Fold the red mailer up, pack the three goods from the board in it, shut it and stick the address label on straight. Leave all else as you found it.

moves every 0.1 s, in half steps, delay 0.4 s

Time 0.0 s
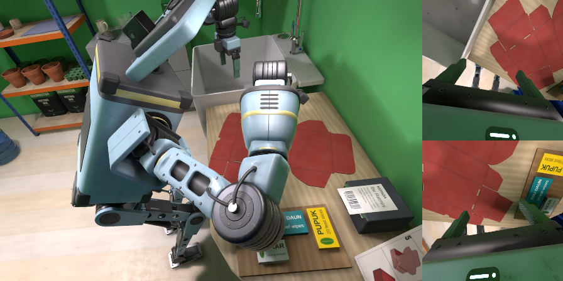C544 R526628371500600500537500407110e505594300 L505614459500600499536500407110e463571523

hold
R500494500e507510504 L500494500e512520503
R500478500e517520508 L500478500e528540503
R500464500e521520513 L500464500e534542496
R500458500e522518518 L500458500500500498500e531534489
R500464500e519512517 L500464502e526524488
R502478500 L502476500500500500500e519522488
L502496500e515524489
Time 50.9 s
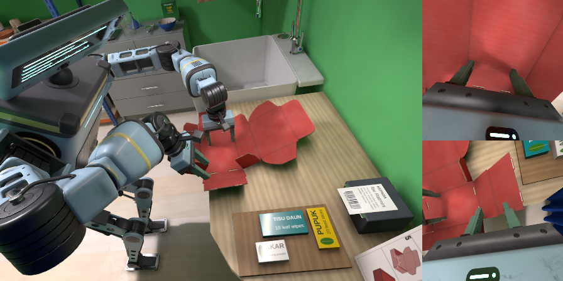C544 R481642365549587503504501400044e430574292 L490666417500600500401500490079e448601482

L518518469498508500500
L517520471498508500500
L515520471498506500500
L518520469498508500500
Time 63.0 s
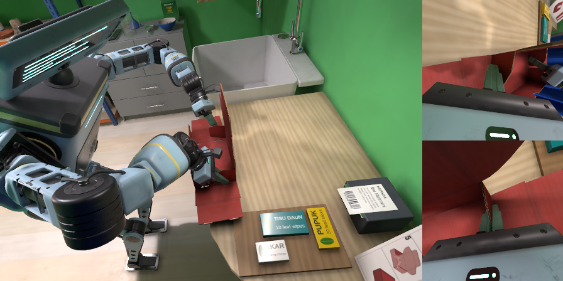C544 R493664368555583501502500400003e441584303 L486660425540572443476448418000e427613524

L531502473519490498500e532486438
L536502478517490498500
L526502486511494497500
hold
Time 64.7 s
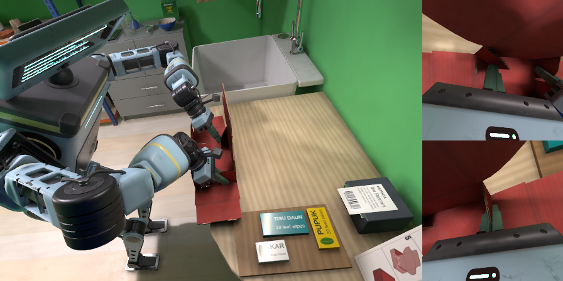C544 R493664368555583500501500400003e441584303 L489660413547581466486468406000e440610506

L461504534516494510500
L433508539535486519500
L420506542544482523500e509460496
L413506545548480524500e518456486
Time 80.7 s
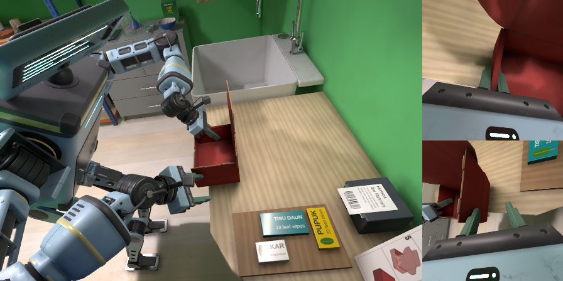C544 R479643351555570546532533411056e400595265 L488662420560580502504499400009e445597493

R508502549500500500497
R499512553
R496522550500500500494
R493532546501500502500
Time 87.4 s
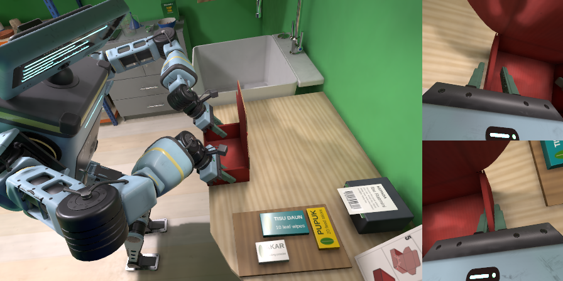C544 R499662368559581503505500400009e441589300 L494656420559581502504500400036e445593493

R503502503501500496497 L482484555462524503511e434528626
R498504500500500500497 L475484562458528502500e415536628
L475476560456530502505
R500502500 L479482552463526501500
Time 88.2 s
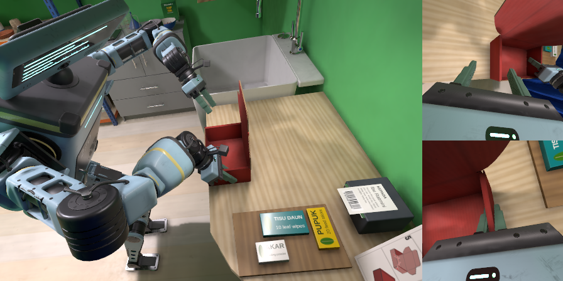C544 R500662368560580502504500400009e441589300 L484637435549578460481464409070e425593527

L500502498500500500500
L500502500
hold
B505500500
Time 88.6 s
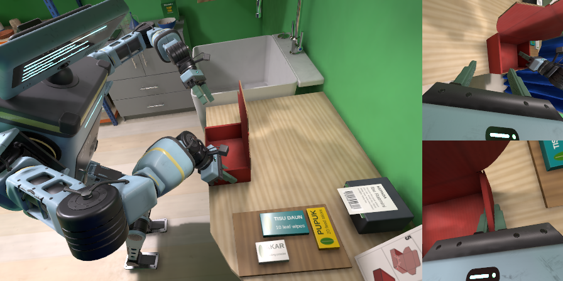C544 R500662368559580502504500400009e441589301 L482635441544571445473452417070e415597536

B517500500
B532500500
B545500500
B554501500
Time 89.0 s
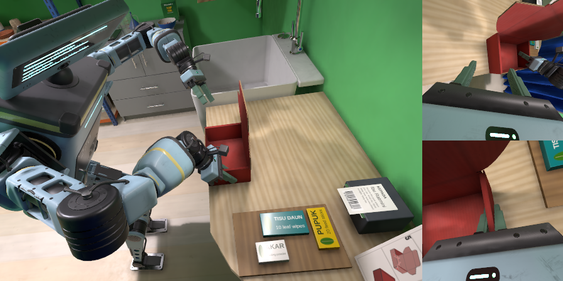C544 R500662368559580502504500400009e441589301 L482635441544571445473452417070e415597536

B559501500
B559501500
B553500500
B544500500
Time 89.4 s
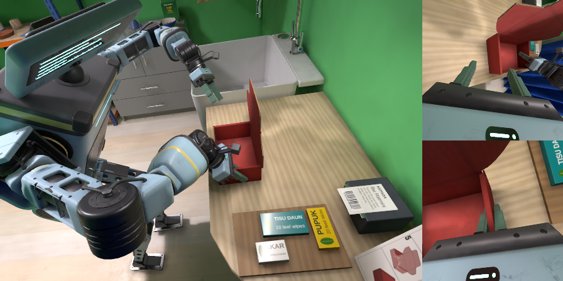C544 R511662368560580502504500400009e453589301 L494634441544571445473452417070e427597536

B532500500
B517500500
hold
hold
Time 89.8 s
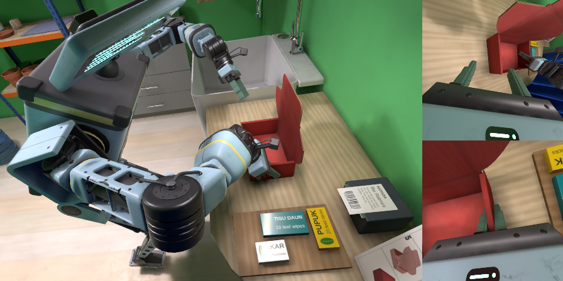C544 R537662370559581502504500400009e478589302 L520635442544571445473452417070e452597537

hold
hold
hold
hold
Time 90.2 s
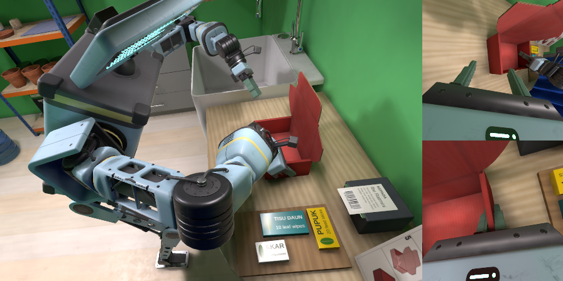C544 R546662370559581502504500400009e487589302 L529635443544571445473452417070e461597538

hold
R500500500500500500527
hold
hold
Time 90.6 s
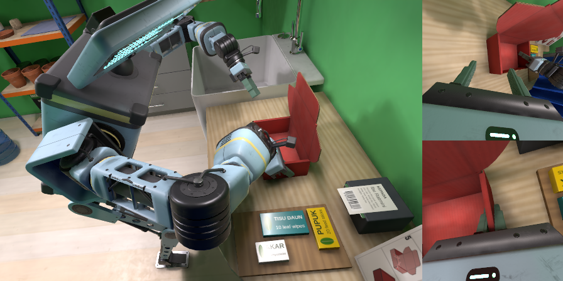C544 R545662370559581502504500400009e486589302 L528635442544571445473452417070e461597538

hold
hold
hold
hold
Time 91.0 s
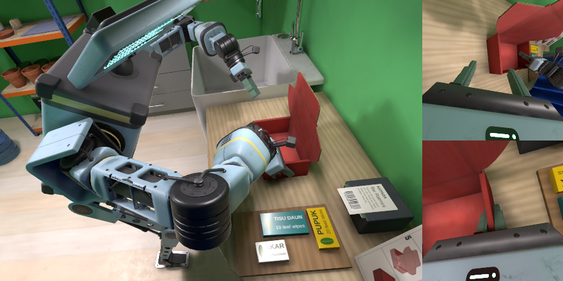C544 R545662370559581502504500400009e486589302 L528635442544571445473452417070e461597538

hold
hold
hold
R500496500
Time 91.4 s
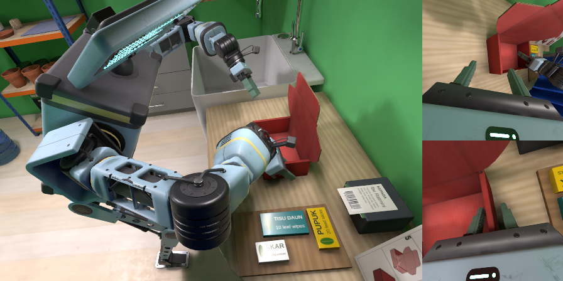C544 R545662370559581502504500400036e486589302 L528635442544571445473452417070e461597538

R494478499500500502500
R486456499
R478432497499500504500
R472420495501500506503e479452487
R476432490500500508500e477456484
R481456477499500512512e478474480
R485482451499500522500e473488469
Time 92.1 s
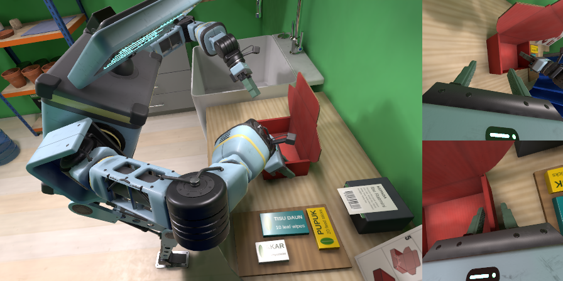C544 R544657369559581502504500400036e485586301 L528635442544571445473452417070e461597538

R486498424498502533515
R482506407498502541500
R479506400499500545515
R480506398499500545500e471510466
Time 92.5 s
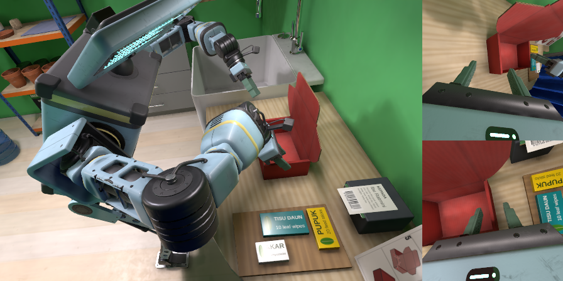C544 R539643367553584502504500400052e480578297 L528635443544571445473452417070e461597538

R479504400497502545508e479508476
R483502420497502536500e489506487
R487502443498500526500e495502495
R493502471e499502498
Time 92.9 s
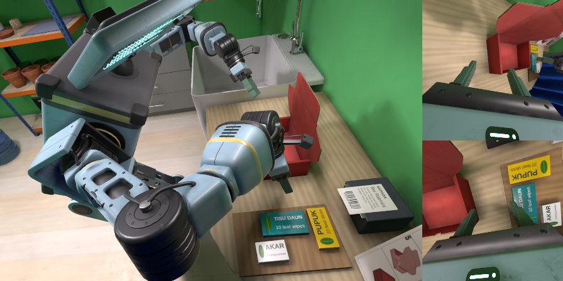C544 R535643349528596501503500400080e473580288 L528635442544571445473452417070e461597538

R498500491499500504500
hold
hold
hold
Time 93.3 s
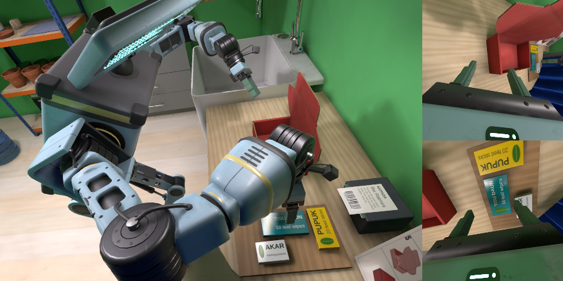C544 R531644331502600501502501400088e469581284 L528635442544571445473452417070e461597538

hold
R500500500
R498500500
hold
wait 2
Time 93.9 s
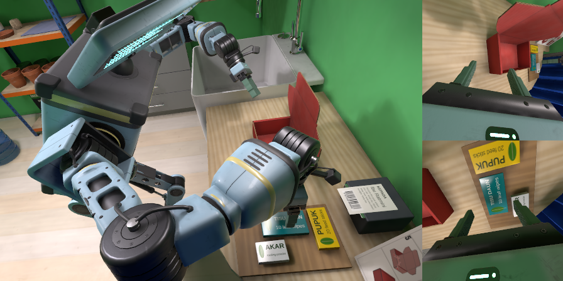C544 R530644330500600500502500400088e469581284 L528635442544571445473452417070e461597538

R505514497500502500500
R510532492
R513550491500502500500
R511560490500502500500
R508560494
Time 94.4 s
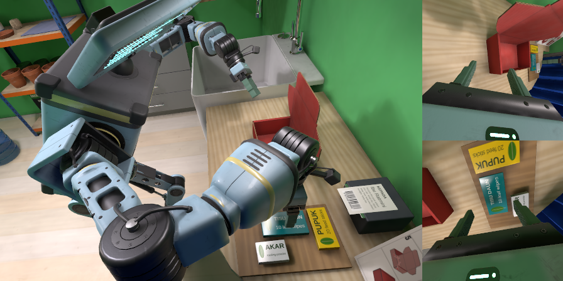C544 R530644330500600500502500400088e469581284 L528635442544571445473452417070e461597538

R502556499e507514504
R500546500
R500536500
R500520500
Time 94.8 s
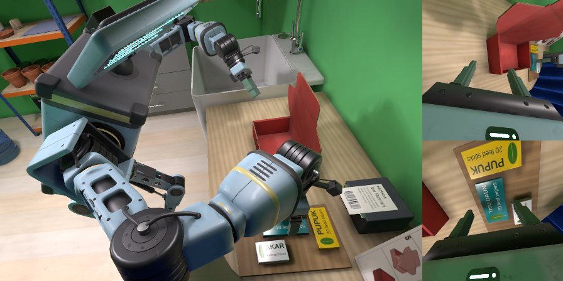C544 R532654328500600500500500400088e471586284 L528635442544571445473452417070e461597538

hold
hold
R500502500500500500497
hold
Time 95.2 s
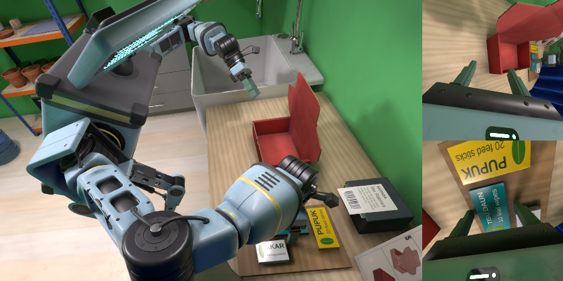C544 R533664328500600500500500400088e472589285 L528635442544571445473452417070e461597538

hold
R500502500500500500497
hold
R500502500500500500497
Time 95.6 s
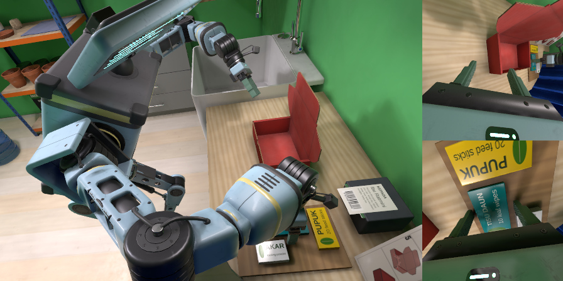C544 R533665328500600500500500400085e473589285 L528635442544571445473452417070e461597538

hold
R500502500500500500497
hold
R500502500500500500497
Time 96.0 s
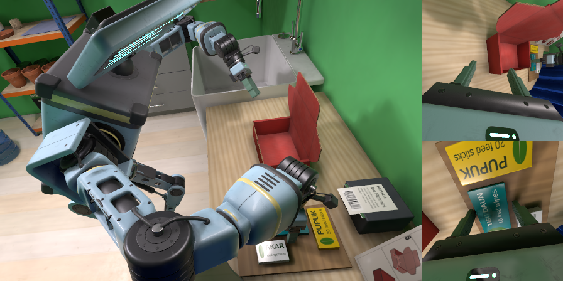C544 R533665328500600500500500400080e473589285 L528635442544571445473452417070e461597538

hold
R500502500500500500497
hold
R500502500500500500497
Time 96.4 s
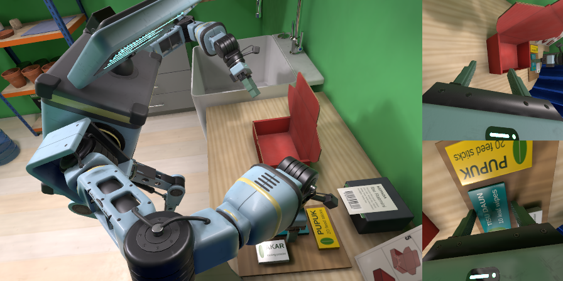C544 R533665328500600500500500400075e473589285 L528635442544571445473452417070e461597538

hold
R500502500500500500497
hold
R500502500500500500497
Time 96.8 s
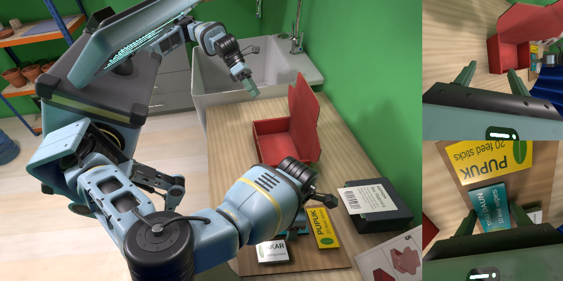C544 R533665328500600500500500400070e473589285 L528635442544571445473452417070e461597538

hold
R500502498500500500497
hold
hold
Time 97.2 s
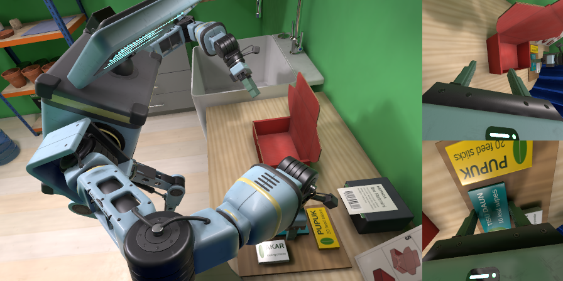C544 R533665328500600500500500400065e473589285 L528635442544571445473452417070e461597538

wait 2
R500480500
R500454500
R500424502500496500500
R497410505500490500500
R496422516500474500500e495466505
R496444526500458500500
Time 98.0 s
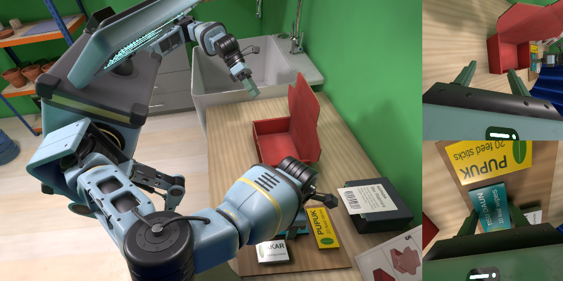C544 R533663328500600500500500400064e472589285 L528635442544571445473452417070e461597538

R497470530500450502500
R498484533500444500500
R498496534500442500500
R498500534500442500500e515498516
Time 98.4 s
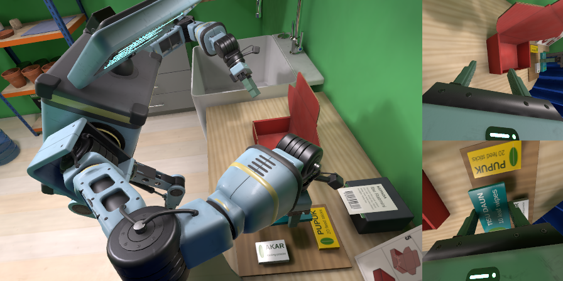C544 R532646329501600500510500400064e470583284 L528635442544571445473452417070e461597538

R498500534500444500500e514492518
R498500534500442500500
R497500536500442500500
R496500540500444500500
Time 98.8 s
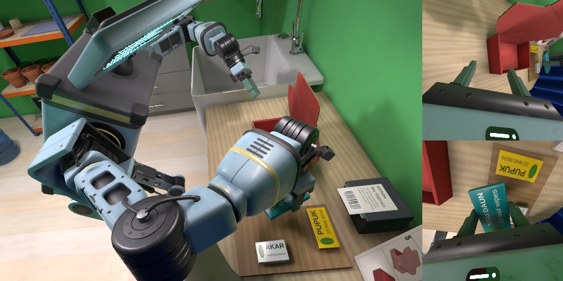C544 R532642336500600500548500413064e473581287 L528635442544571445473452417070e461597538

R496500557500444500500
R496500573500446500500e532494545
R497500590500454500500e536490556
R497498598502464500500e538490565
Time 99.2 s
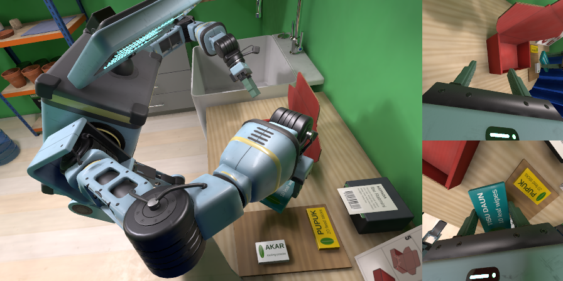C544 R531642344500600500581500441064e476581291 L528635442544571445473452417070e461597538

R495500604502470500500
R497500606500474500500
R503502604500478500500
R513502600500482500500e531502590
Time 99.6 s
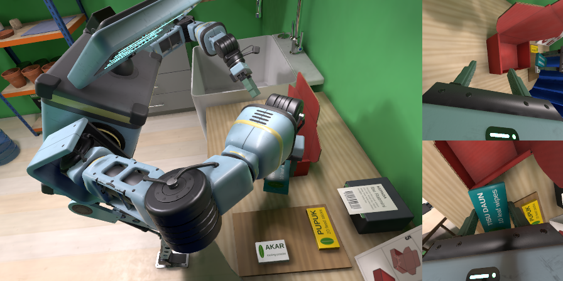C544 R531642359500600499597500476064e483580300 L528635442544571445473452417070e461597538

R528506589500490500500e526506589
R538514573502496500500e520514579
R533528551
R522544528
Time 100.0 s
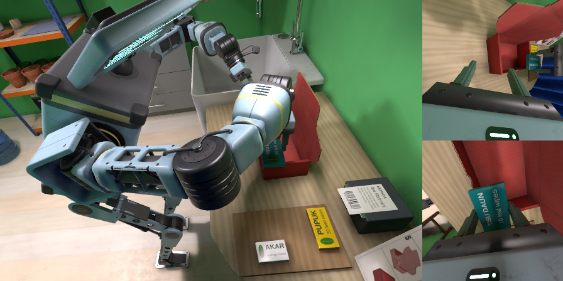C544 R531642381500600500600500496064e491580317 L528635442544571445473452417070e461597538

R512560511500500498500
R503570503
R500566500
R500558498e503524503
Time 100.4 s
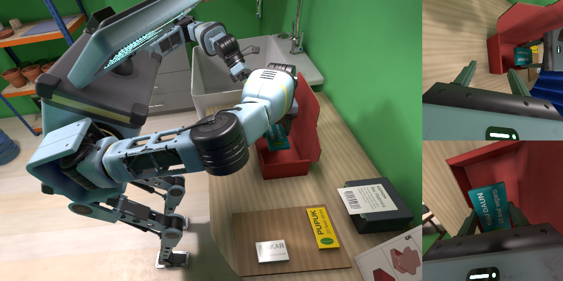C544 R538646397499600500600501502064e496583334 L528635443544571445473452417070e461597538

R500540500
R500524500
R500512500
hold
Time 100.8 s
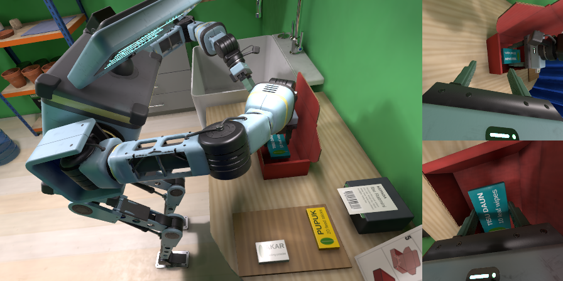C544 R539659399500600500600500502064e498591336 L528635442544571445473452417070e461597538

hold
R500500500500500500516
hold
hold
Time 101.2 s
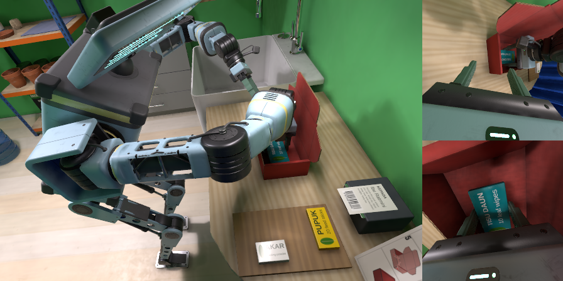C544 R539666399500600500600500502064e498594336 L528635442544571445473452417070e461597538

hold
R500496500
R500476500
R500452500
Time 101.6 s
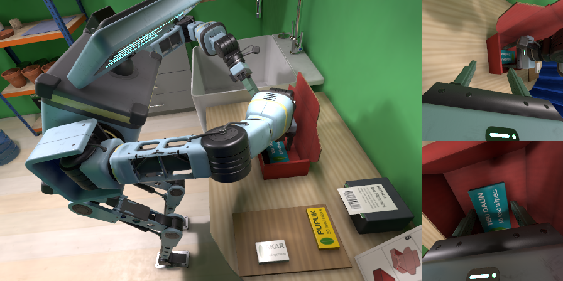C544 R539666399500600500600500502080e498594336 L528635442544571445473452417070e461597538

R500426500
R499414498e493454496
R492422492e489454485
R484444480e490464475
